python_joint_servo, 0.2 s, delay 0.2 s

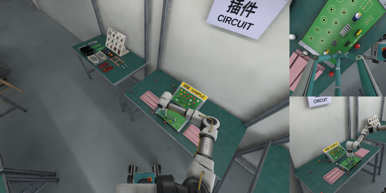R joints 79 36 -95 89 80 -77 -91, 632 -177 806, 1 1 -100, -83 56 0, 0, tips 0 -4 198, 4 2 198, -3 3 198. Torso joints 366. Base. Camera 70 -6 1882, 59 0 -81, 0 -100 0
arm.servo_j([1.384, 0.628, -1.666, 1.558, 1.389, -1.342, -1.585])
arm.gripper.move(0.000)
arm.move_thumb(0.000, -0.004, 0.198)
arm.move_index(0.004, 0.002, 0.198)
arm.move_middle(-0.003, 0.003, 0.198)
torso.move(0.366)
base.move(0.000, 0.000, 0.000)

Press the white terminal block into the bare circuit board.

arm.servo_j([1.379, 0.625, -1.668, 1.551, 1.392, -1.341, -1.589])
arm.gripper.move(0.030)
arm.move_thumb(0.000, 0.010, 0.192)
arm.move_index(-0.016, -0.009, 0.188)
arm.move_middle(0.015, -0.009, 0.188)
